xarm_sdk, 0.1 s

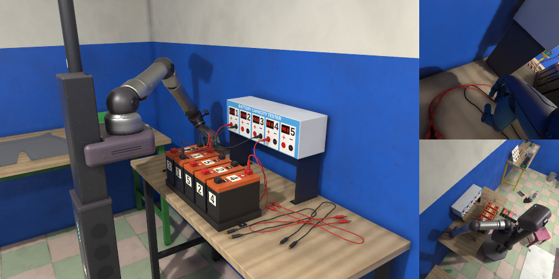R 601 260 875, 6 2 -100, 38 -92 0, 8, tips 18 31 106, 18 64 108, 6 43 74, -10 40 66, -21 40 59. Base. Camera -305 -1214 1502, 49 81 -32, 85 -52 -2
arm.set_servo_cartesian([601.4, 259.7, 875.1, 179.8, -3.6, 22.5])
arm.set_gripper_position(69)
arm.move_thumb(17.5, 30.7, 106.4)
arm.move_index(17.9, 63.6, 107.9)
arm.move_middle(6.3, 43.5, 74.3)
arm.move_ring(-10.0, 39.8, 66.0)
arm.move_little(-21.1, 39.6, 59.3)
base.move(0.0, 0.0, 0.0)

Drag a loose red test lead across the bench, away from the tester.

arm.set_servo_cartesian([606.3, 261.2, 870.5, 179.8, -3.7, 22.5])
arm.set_gripper_position(80)
arm.move_thumb(17.0, 28.7, 106.4)
arm.move_index(17.4, 65.5, 107.9)
arm.move_middle(6.2, 43.6, 74.5)
arm.move_ring(-10.0, 39.7, 65.9)
arm.move_little(-20.8, 39.6, 59.3)
base.move(0.1, 0.0, 0.0)
